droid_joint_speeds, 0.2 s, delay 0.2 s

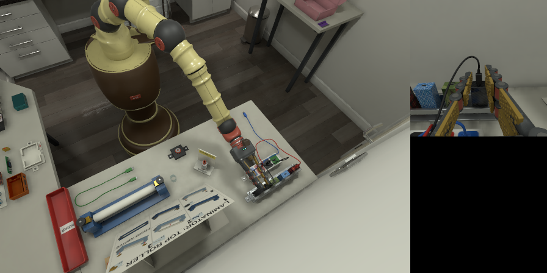R joints -29 55 32 53 -151 42 -19, 927 390 936, 97 16 -18, 16 -99 0, 25. Torso joints 243. Base. Camera 1048 52 1757, -43 21 -88, 37 93 4

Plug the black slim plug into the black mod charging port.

[-0.05, -0.34, 0.23, 0.34, -0.05, 0.22, 0.12, 0.81, 0.000, 0.000, 0.000, 0.00]
